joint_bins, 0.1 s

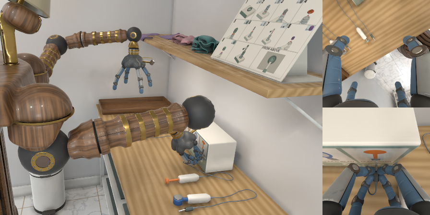R joints 13 101 -116 96 59 -69 -116, 804 26 861, 59 -11 -80, -71 -55 -44, 18, tips 0 -18 176, 17 0 175, 3 19 176, -19 -4 177. L joints 70 110 -79 97 111 -98 120, 638 451 1148, 0 0 -100, 0 -100 0, 195, tips 0 110 179, 110 0 179, 0 -110 179, -110 0 179. Torso joints 223. Base. Camera 27 -926 1559, 48 81 -34, 87 -49 5

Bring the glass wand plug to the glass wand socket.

127 128 126 130 122 126 134 3 128 128 128 128 128 128 128 128 128 128 128 128 128 128 128 128 128 128 128 255 128 128 128 128 128 128 128 128 128 128 128 128 128 128 128 128
